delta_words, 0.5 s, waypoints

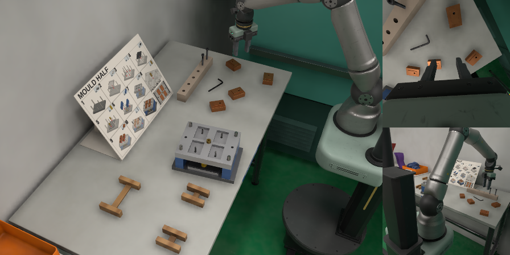R 210 968 1397, 0 100 1, 88 -1 47, 45. Base. Camera 1991, 0 72 70, 100 0 0

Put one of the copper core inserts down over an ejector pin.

R left 12 down 76 away 82 ccw 7 open 15 B500500500
